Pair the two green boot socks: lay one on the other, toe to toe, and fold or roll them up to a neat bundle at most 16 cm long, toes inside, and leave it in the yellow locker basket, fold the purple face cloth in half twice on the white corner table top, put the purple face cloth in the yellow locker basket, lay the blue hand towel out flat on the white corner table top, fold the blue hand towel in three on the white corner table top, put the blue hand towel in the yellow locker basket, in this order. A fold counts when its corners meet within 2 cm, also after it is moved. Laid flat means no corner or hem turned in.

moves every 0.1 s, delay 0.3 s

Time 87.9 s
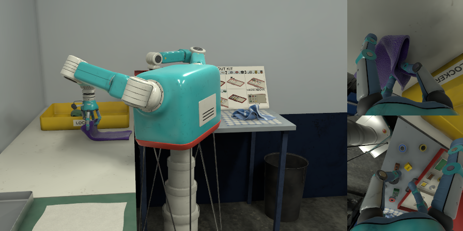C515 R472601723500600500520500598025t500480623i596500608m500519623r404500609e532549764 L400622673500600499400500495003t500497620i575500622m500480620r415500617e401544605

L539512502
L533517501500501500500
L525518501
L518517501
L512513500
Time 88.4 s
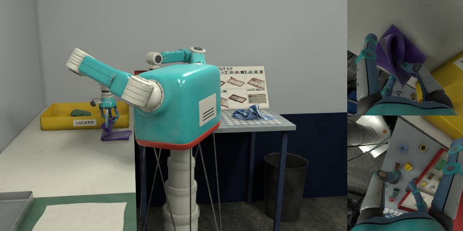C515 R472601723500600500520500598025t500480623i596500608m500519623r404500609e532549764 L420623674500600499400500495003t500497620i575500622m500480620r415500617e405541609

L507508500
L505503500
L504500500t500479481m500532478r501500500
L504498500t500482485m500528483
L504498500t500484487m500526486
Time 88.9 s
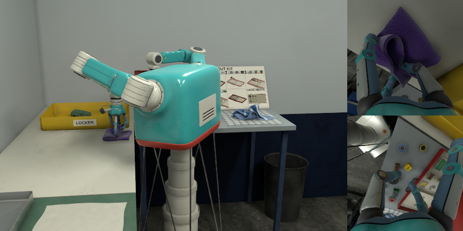C515 R472601723500600500520500598025t500480623i596500608m500519623r404500609e532549764 L429631675500600499400500496003t500497620i575500622m500480620r415500617e408544614

L504498500t500491492i505500497m500522490r496500498
L504499500t500508500i514500492m500511498r491500494
L504499499t500520502i515500491m500502502r490500492
L504498499t500519503m500500503
L504498500t500521502i511500492m500493503
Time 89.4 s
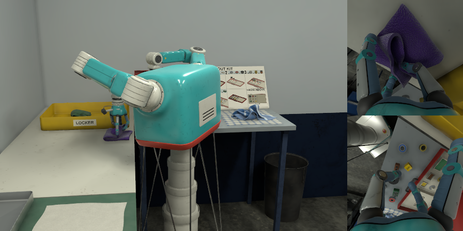C515 R472601723500600500520500598025t500480623i596500608m500519623r404500609e532549764 L431631675500600499400500496003t500498620i576500622m500481620r416500617e408544615

L504499500t500509501m500495502r498500498
L504499500t500507500m500493500
L504498500t500502500
hold
hold
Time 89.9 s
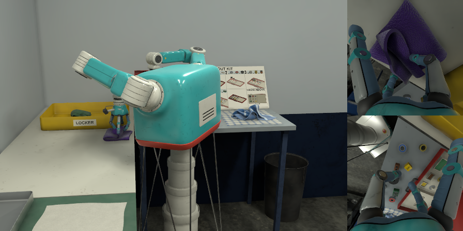C515 R472601723500600500520500598025t500480623i596500608m500519623r404500609e532549764 L432631675500600499400500496030t500523623i594500610m500480623r409500613e409544615

hold
hold
hold
R500499498 L500494497
R497499496500501500500t500496500m500505500 L499488494t500495500m500504500r494500495
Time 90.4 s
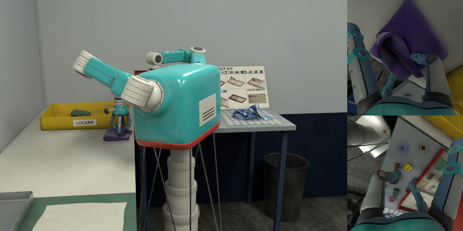C515 R472601723500600500520500598025t500480623i596500608m500519623r404500609e532549764 L433631675500600499400500496036t500525623i596500609m500475623r410500614e409543616

R490501489500504500500t500488500m500513500e480503501 L495483486501500500500m500505500
R482505481500510500500t500487500m500513500e467507502 L492482475t500495500m500505500
R472509472500520500500t500491500e450512499 L488485463t500496498m500506498
R465512465500530500500 L485487453t500489495i498500502m500515493r501500501
R461513460500534500500 L483485448t500499500i500500499m500501500r499500499
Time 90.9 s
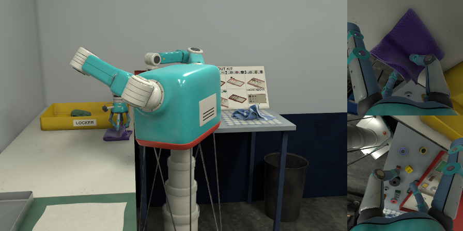C515 R469602720500600500524500597038t500474623i596500608m500525623r404500609e528550764 L432626671500600500400500496029t500521623i596500609m500478623r406500610e408540612

R460513459500535500500 L483481447t500502502
R460513459500534500500 L483477447e490478446
R460513459500533500500 L483476446t500503501i502500498e493479441
R461513459500532500500 L483476447i502500498e497484439
R461513459500532500500 L483475447i502500498e501488435
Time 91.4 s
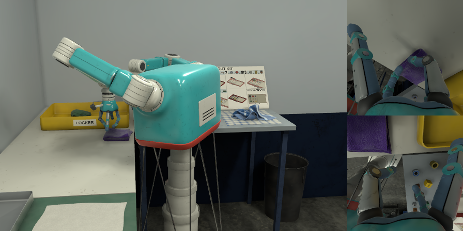C515 R449610700500600500572500569051t500467623i596500608m500532623r404500609e496558759 L423618645500600501400500496020t500517623i594500611m500483622r405500609e399529590

R462512461500528500500 L484476449500500500500e506492435
R465511464500524501500 L485478453i502500498
R474508473500517501500 L489483464i502500498
R484505483500511500500 L493489477i502500498
R492502492 L497494490i502500498
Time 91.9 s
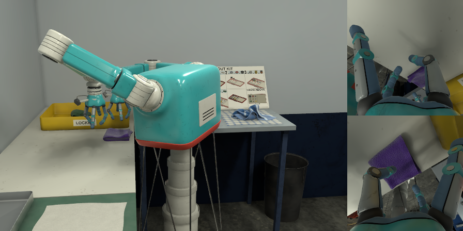C515 R426618676500600500599500516051t500467623i596500608m500533623r404500609e466564736 L413604614500600501400500496024t500519623i592500612m500481623r405500609e400521549

Li502500498
R501498500500500501500 L501498500
hold
Li504500497
R501499500t500504500m500495500
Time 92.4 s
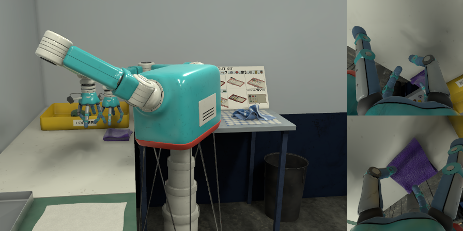C515 R421620672500600500600500506051t500467623i596500608m500533623r404500609e462566731 L411602608500600501400500496024t500519623i590500614m500481623r405500609e402521541

R503500501500499500500t500505500
R506500502500498500500m500495500 Li503500497
R510501503500495500500t500505500m500494500 Li503500497
R514502503499493500500t500505500m500495500 Li503500497
R516503504499493500500t500503499m500495498 Li502500498
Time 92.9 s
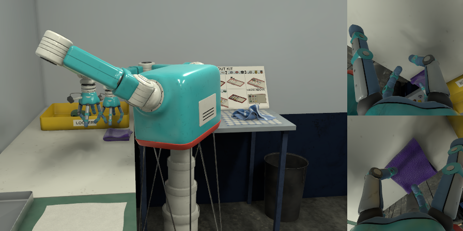C515 R422620672500600500600500507044t500471623i596500608m500529623r404500609e462566732 L411602608500600501400500496024t500519623i593500611m500481623r405500609e402521541

R516503505500493500500t500512495i497500503m500482492r503500503
R516503505500492500500t500504499i500500501m500493498r501500500
R516503504500492500500t500509496i496500503m500486494r503500502 Li504500496
R515505504500492500500t500495503i501500499m500509504r499500499
R513507504500493500500i502500498m500509504r498500498
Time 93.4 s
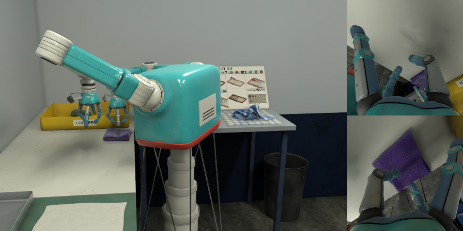C515 R429622675500600500598500519023t500481621i595500609m500517620r405500609e466567736 L411602608500600501400500496024t500519623i592500612m500481623r405500609e402521541

R509511502500496500500i503500497r496500496
R505515501i503500497
R502517500i503500497
R501516500i502500498
R501512500
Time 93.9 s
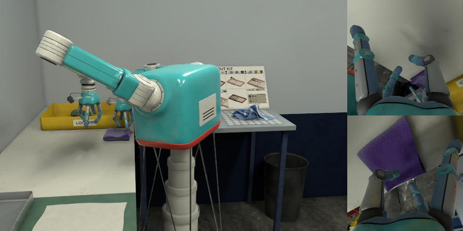C515 R435627676500600500595500530031t500478623i593500611m500522623r407500612e469569740 L411602608500600501400500496024t500519623i592500612m500481623r405500609e402521541

R500508499
R500503499i504500496
hold
hold
hold
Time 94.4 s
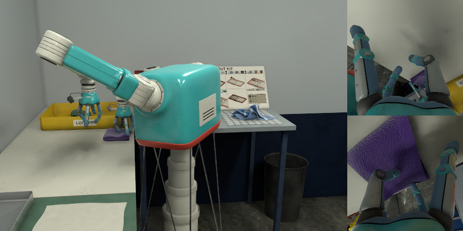C515 R436634677500600500595500530032t500477623i592500613m500523623r408500612e470574740 L411602608500600501400500496024t500519623i592500612m500481623r405500609e402521541

R501500500
R501501500
R501501499
R500501499
R500502500
R501501500t500499500
hold
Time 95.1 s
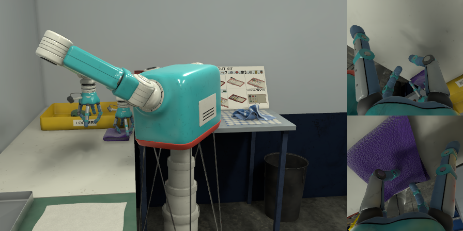C515 R436635677500600500595500530032t500477623i592500612m500523623r408500612e470574740 L411602608500600501400500496024t500519623i592500612m500481623r405500609e402521541

R501500500
R500501500m500501500
Rt500503500m500496500
Rt500504500m500495500
R501501499
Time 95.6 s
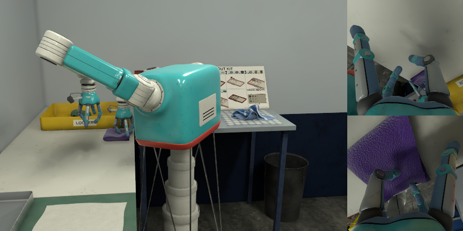C515 R436635677500600500595500530032t500477623i592500612m500523623r408500612e470575740 L411602608500600501400500496024t500519623i592500612m500481623r405500609e402521541

Rt500504500m500495500
Rt500504500m500495500
Rt500504500m500495500
Rt500505500m500494500
Rt500505500m500494500
